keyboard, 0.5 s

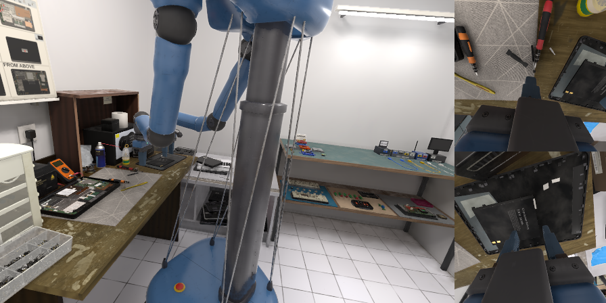R -311 443 1297, 0 100 0, 37 0 93, 51. L -387 434 1084, 0 100 0, 23 0 97, 0. Base. Camera 491, 3 29 96, 100 -10 0

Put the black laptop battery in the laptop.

R> d21 r6 w29 q1 x51 L> d10 f2 w67 e5
